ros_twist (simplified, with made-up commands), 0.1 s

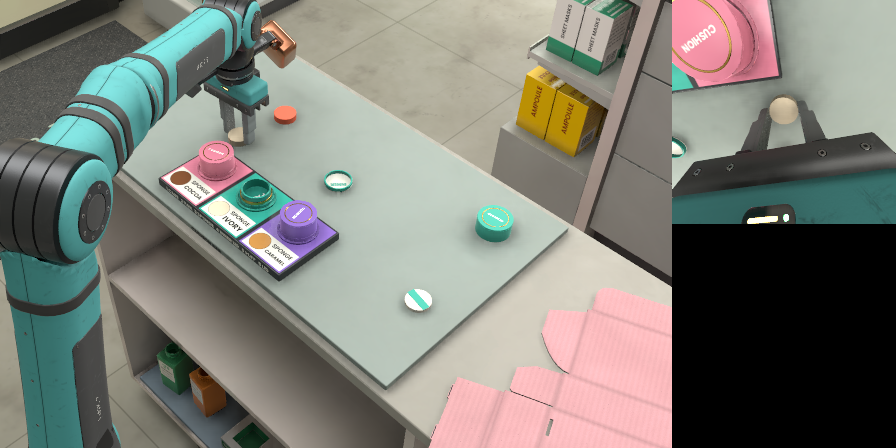R 667 270 33, 0 0 -100, 0 100 0, 38. Base. Camera -144 -603 1014, 55 44 -72, 64 -77 2

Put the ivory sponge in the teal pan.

twist: {linear: {x: 0.000, y: 0.000, z: 0.068}, angular: {x: -0.02, y: 0.02, z: 0.00}}
gripper: {position: 0.035}
cmd_vel: {linear: {x: 0.000, y: 0.000}, angular: {z: 0.00}}
